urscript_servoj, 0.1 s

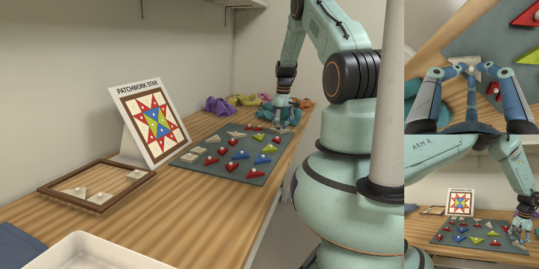R joints 64 51 85 7 42 -93, 241 -521 43, -1 1 -100, 91 41 0, 22, tips 0 -19 147, 16 10 147, -16 10 146. Torso joints 308. Base. Camera 16 740 419, 42 -85 -33, -90 -44 1
servoj([1.1113, 0.8966, 1.4775, 0.1220, 0.7412, -1.6279])
rq_move(215)
set_thumb([0.000, -0.019, 0.147])
set_index([0.016, 0.010, 0.147])
set_middle([-0.016, 0.010, 0.146])
set_torso([0.308])
set_base([0.000, 0.000, 0.0000])

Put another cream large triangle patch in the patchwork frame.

servoj([1.1107, 0.9079, 1.4755, 0.1238, 0.7310, -1.6293])
set_thumb([0.000, -0.019, 0.146])
set_index([0.017, 0.010, 0.146])
set_middle([-0.016, 0.009, 0.146])
